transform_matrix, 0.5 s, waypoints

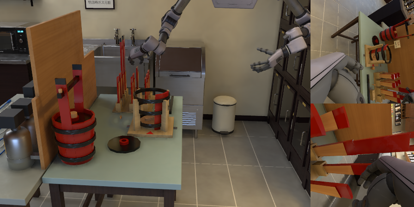R 149 -591 242, -64 -17 -75, 26 -96 -1, 33, tips 15 23 124, 23 71 126, 5 70 125, -11 40 66, -27 38 59. L 278 163 363, -30 -95 -8, -72 17 67, 96, tips 15 12 123, 26 -105 124, 5 -106 125, -16 -106 122, -40 -102 103. Base. Camera 2154 190 795, -89 -29 -37, -31 95 0
right matrix: 0.718 0.264 -0.644 0.149 0.201 -0.964 -0.172 -0.591 -0.666 -0.006 -0.746 0.242; gripper: 0.033; thumb: 0.015 0.023 0.124; index: 0.023 0.071 0.126; middle: 0.005 0.070 0.125; ring: -0.011 0.040 0.066; little: -0.027 0.038 0.059
left matrix: 0.624 -0.723 -0.295 0.278 -0.259 0.165 -0.952 0.163 0.737 0.670 -0.084 0.363; gripper: 0.096; thumb: 0.015 0.012 0.123; index: 0.026 -0.105 0.124; middle: 0.005 -0.106 0.125; ring: -0.016 -0.106 0.122; little: -0.040 -0.102 0.103
base: 0.000 0.000 0.000

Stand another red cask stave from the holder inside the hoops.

right matrix: 0.716 0.247 -0.652 0.144 0.187 -0.969 -0.162 -0.594 -0.672 -0.006 -0.740 0.231; gripper: 0.032; thumb: 0.015 0.024 0.124; index: 0.023 0.068 0.125; middle: 0.005 0.069 0.125; ring: -0.012 0.041 0.066
left matrix: 0.625 -0.724 -0.292 0.278 -0.253 0.166 -0.953 0.163 0.739 0.669 -0.080 0.363
